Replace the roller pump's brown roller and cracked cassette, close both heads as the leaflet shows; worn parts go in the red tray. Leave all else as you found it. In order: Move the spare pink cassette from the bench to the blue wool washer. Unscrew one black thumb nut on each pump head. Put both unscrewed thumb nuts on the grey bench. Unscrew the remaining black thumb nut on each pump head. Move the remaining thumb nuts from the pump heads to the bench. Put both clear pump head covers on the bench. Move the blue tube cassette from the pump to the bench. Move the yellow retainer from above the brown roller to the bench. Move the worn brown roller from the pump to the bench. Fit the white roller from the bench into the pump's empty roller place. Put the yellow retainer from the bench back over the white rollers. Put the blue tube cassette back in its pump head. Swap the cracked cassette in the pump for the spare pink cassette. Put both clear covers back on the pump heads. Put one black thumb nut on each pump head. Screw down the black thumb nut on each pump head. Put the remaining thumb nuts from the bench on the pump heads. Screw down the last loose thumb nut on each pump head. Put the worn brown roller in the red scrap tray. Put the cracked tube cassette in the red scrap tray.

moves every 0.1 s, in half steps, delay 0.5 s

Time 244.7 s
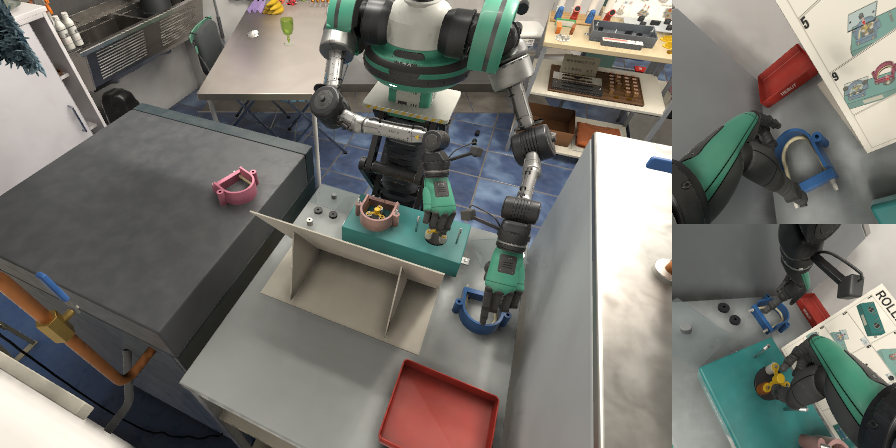C548 R562686416500600500509500400011t515528625i515565625m507543574r490540566l479539560e492642492 L580694367500600500532500595075t515514622i516394623m505453584r490457584l477455589e629657464

Rt499506500 Lt500487502i499517502
Rt500506500i501495500 Lt500488500i500513500
Rt500501500i500495500 Lt500490500i500511500
Rt500503499i500498499 Lt500491500i500511500
Rt501507498i501495498m500500498r500500498l500500498 Lt500488500i500512500
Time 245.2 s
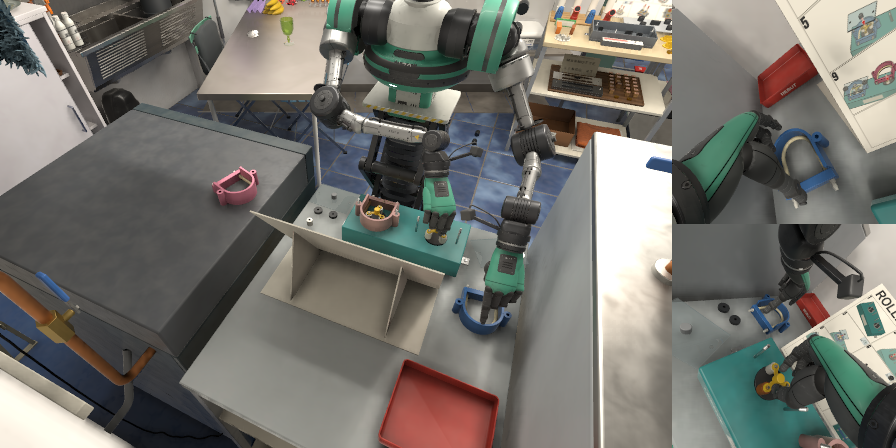C548 R562686416500600500509500400011t515528625i515565625m507543574r490540566l479539560e492642492 L580694367500600500532500595071t515512623i515396624m506456575r490460567l479461560e629657464

Rm500500497r500500497 Lt500490500i500512500
Rt501508498i501494499m500500497l501500497 Lt500491500i500506500
Rm500500497r500500497 Lt500491500i500506500
Rm500500497r500500497l501501498 Lt500490500i500504500
Rm500500497l500500498 Lt500493500i500501500
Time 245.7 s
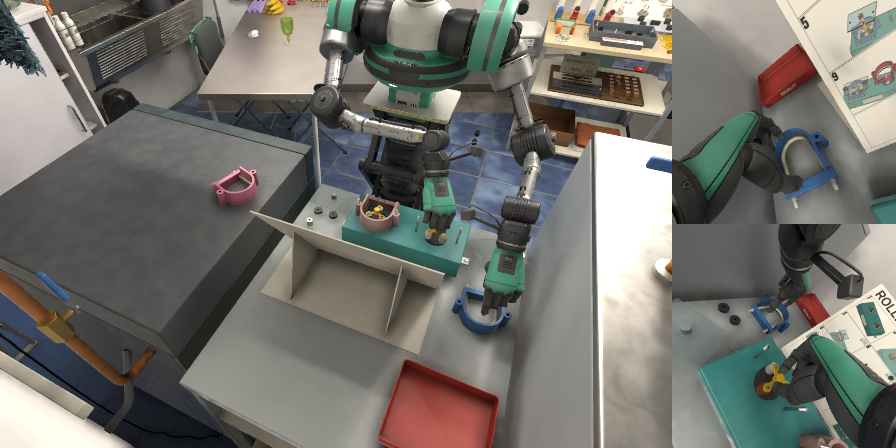C548 R562686416500600500509500400004t515533625i516560626m507543574r490540566l479539560e492642492 L580694367500600500532500595040t515494625i515421626m506456575r490460566l479461560e629657464

Lt501496499i501506499m500500499r500500499l500500499
Rm500500498r500501498l500500498 Lt500499500i500501500m499500500r499500500l500500499
R500498500 L499498502t500498500i500502500l501500500
R500488500e495486492 L496486514500508500500t500494499i500504499m500500498r500500499l500500499
R497474501e488470486 L492474528500518500500t500499500i499500500m501500500r501500500l500500501
